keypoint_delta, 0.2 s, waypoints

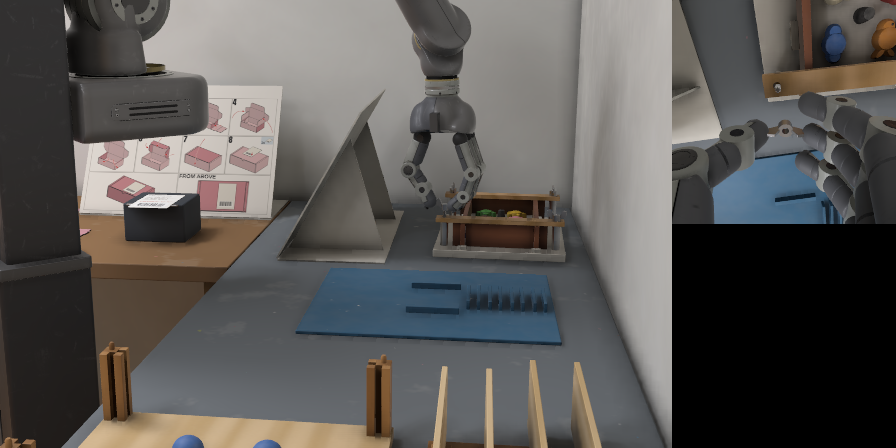R 186 340 1646, 4 100 -1, 94 -4 -33, 29, tips 0 -26 176, 30 21 178, 0 27 179, -30 23 177. Base. Camera 453, 0 23 97, 100 1 0

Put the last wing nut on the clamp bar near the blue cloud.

R503496523514500493488501511t500503499i500500500m500494499r500500500 B500500500
